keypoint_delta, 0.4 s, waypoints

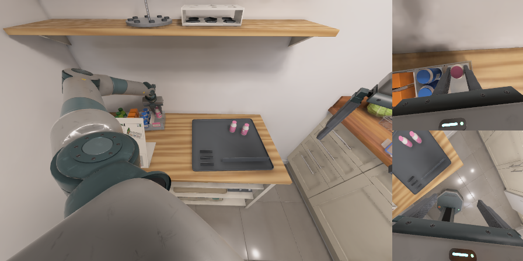R 389 265 183, 0 100 0, 71 0 -71, 128. L -296 648 796, -3 94 34, 100 0 8, 40. Base. Head 45 47. Camera 722, 0 73 68, 100 0 0

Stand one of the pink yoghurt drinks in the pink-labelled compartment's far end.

R500500499500500501500500501 L500520499489500501509500502 B500500500 E499500
